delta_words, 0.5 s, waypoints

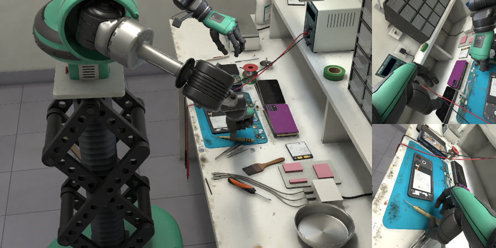R 140 1111 1496, 5 100 -1, 24 -1 97, 13, tips 18 27 106, 18 67 107, 6 43 74, -10 40 66, -21 39 59. L 132 916 1679, 34 94 4, -80 27 54, 31, tips 15 -24 124, 24 -69 125, 6 -70 125, -10 -41 66, -22 -39 59. Base. Camera 1888, -1 58 81, 100 1 0

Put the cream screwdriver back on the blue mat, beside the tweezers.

R right 15 up 130 near 76 tipaway 7 cw 26 tipright 11 close 1t500499500i500500500m500500500r500500499l500500500 L right 0t500500500i500500500m500500500r500500500l501500500 B500500500
